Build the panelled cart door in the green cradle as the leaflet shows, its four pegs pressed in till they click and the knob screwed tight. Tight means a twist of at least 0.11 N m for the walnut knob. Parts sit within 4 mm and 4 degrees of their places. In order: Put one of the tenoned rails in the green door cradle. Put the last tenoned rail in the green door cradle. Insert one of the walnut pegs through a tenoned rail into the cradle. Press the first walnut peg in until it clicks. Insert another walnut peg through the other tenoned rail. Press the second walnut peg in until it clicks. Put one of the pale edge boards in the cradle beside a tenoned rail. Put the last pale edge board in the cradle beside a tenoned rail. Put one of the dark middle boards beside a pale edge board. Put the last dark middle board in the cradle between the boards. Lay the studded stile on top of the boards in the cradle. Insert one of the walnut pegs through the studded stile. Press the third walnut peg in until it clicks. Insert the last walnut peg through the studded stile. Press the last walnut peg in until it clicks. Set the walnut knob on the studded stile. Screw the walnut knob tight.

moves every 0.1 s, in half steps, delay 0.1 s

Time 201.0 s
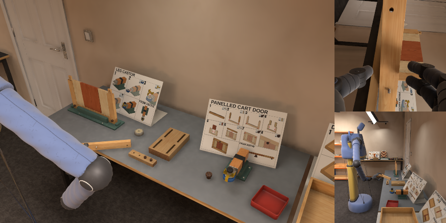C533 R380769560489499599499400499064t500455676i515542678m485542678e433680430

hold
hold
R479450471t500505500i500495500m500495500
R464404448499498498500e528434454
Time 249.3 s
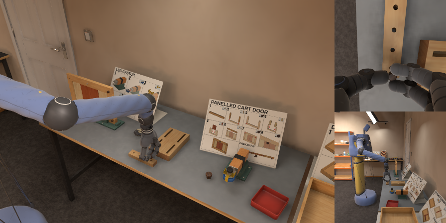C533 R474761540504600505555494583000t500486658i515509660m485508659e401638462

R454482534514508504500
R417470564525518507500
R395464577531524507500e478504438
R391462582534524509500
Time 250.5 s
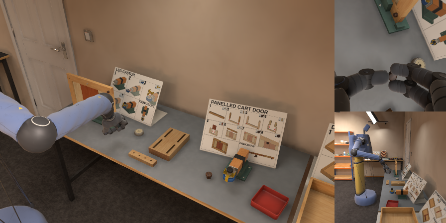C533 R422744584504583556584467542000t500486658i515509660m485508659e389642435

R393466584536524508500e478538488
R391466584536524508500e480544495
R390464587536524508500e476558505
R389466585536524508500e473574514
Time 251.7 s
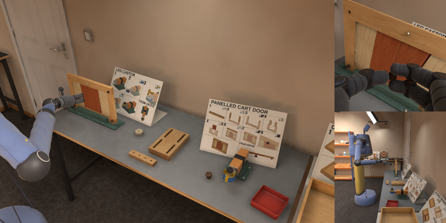C533 R357722637531532589594478475000t500486658i515509660m485508659e366694454

R420478561524520505500e393614582
R420476561524520505500e384606588
R419474564526520503500e378596594
R421476565526520503500e376586597
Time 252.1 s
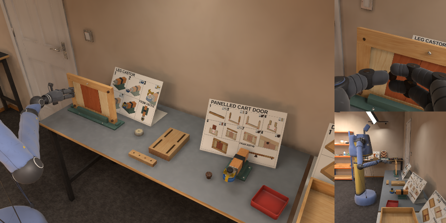C533 R341717650542519589591488460000t500486658i515509660m485508659e345717472

R429476571522518504500e384570601
R441480576520518505500e397554603
R464484554515512502500e432532574
R484494523e471512529
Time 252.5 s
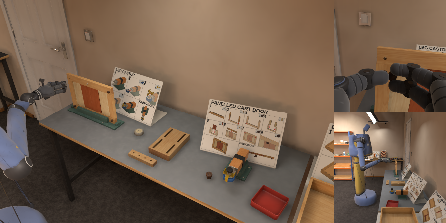C533 R327712665552506585585498448000t500486658i515509660m485508659e322732494

Re495502504
hold
R496498499500500500500
hold
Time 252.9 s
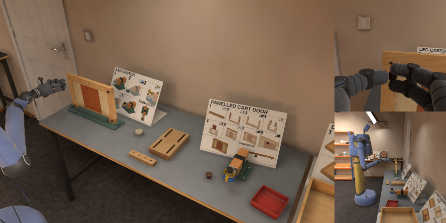C533 R326712668554503584584500446000t500486658i515509660m485508659e318734497

hold
hold
R496498501
hold
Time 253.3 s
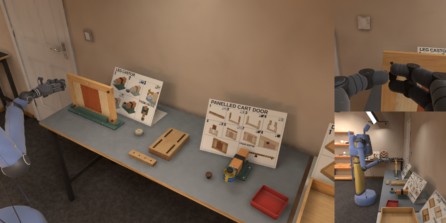C533 R325712668554503584584500446000t500486658i515509660m485508659e317734498

hold
R504496513
R512494526
R515494529
R514496525e513494521
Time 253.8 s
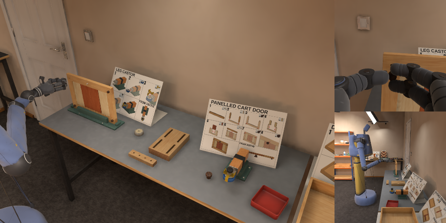C533 R327711671554503584584500446000t500486658i515509660m485508659e318734500

R510496520e513494517
R506498515e510496514
R503500510e507498508
R502498508e506498507
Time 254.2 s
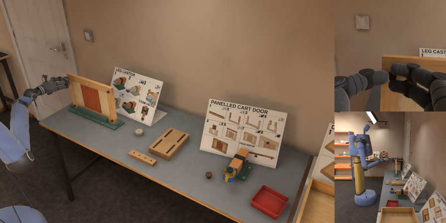C533 R330711675554503584584500446000t500486658i515509660m485508659e320733504

R500496508e504498507
R500496508e504498507
Re504498505
R501496502
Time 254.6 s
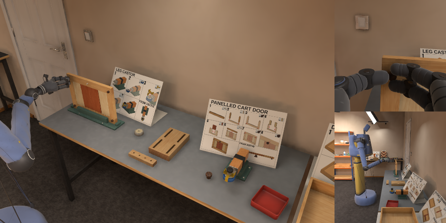C533 R331711677554503584584500446000t500486658i515509660m485508659e320733505

R502496501
R503500503
R499502504
R497502505
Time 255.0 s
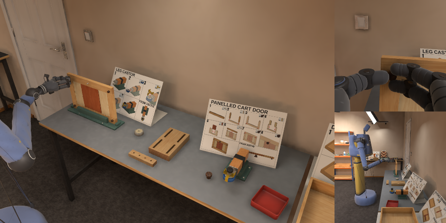C533 R332711677554503584584500446000t500486658i515509660m485508659e321733505

R497498505
R498496507
R500496506
R501498504
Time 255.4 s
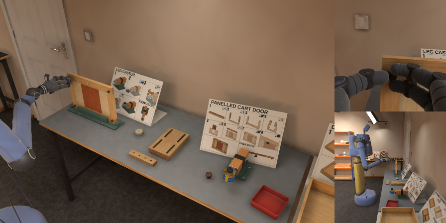C533 R332711679554503584584500446000t500486658i515509660m485508659e321733506

hold
hold
hold
hold
hold
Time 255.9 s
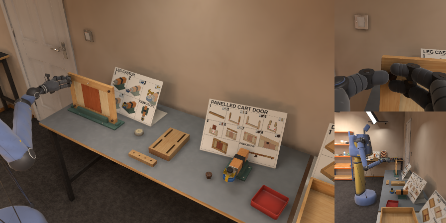C533 R332711679554503584584500446000t500486658i515509660m485508659e321732507

R499498498
hold
hold
hold
R497498503t500504498i500496498m500497499
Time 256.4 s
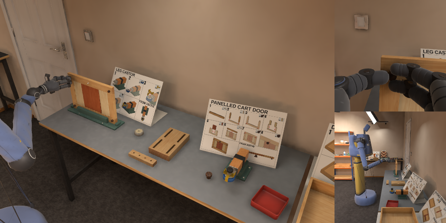C533 R332711679554503584584500446000t500486658i515509660m485508659e321732506

R497498505m500496499
R497498505
R497498505i500496498
R498498507
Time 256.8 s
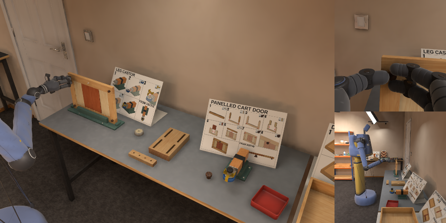C533 R332711679554503584584500446000t500487658i515508660m485507660e321732507

R500498506
R500498506
R502500506
R502498506
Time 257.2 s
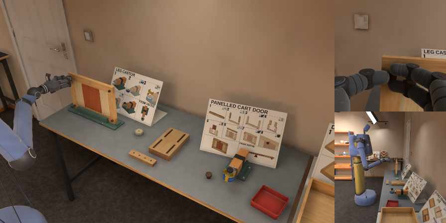C533 R333712680554503584584500446000t500487658i515508659m485507660e321732508

R504496505
R502494506
R500496508
R501496510
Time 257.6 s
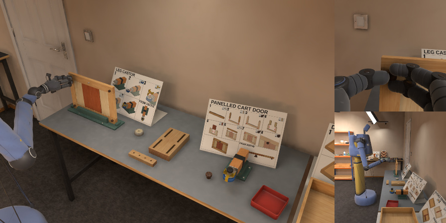C533 R333711681554503584584500446000t500487657i515508659m485507659e321732508

R503498510e507496510
Re508496506
hold
hold
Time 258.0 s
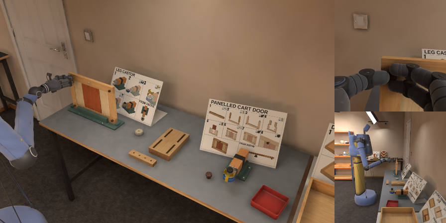C533 R334711682554503584584500446000t500487658i515508659m485507659e322732509

R496498499501500502500t500503499i500498499m500499499
R495498497502500506500t500499500i500503500m500504500
R493498496504500505500t500494501i500509501m500510501
R492496494504500505500t500493502i500510501m500511501
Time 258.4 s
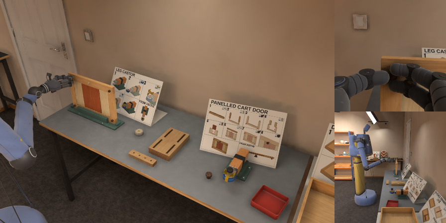C533 R333711681554504584584503446002t500485658i515511659m485510659e321732509

R491498492504502507500t500494501i500510501m500511501
R493498492i500507500m500507500
R490498488498500494500i500502500m500502500
R486498481492498488500e513496486
